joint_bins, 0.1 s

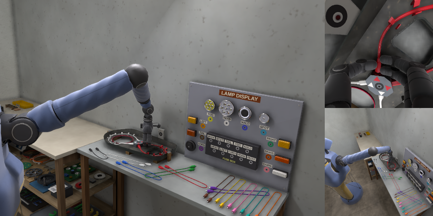R joints -5 118 -25 95 -49 21 -66, 550 -880 41, 13 -4 -99, -96 23 -14, 6, tips 0 -16 159, 15 11 161, -15 14 160. Torso joints 593. Base. Camera -1273 -596 832, 94 -19 -28, -19 -98 4

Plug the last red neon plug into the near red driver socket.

127 128 129 129 128 127 129 0 128 128 128 128 128 128 128 128 128 128 128 128 128
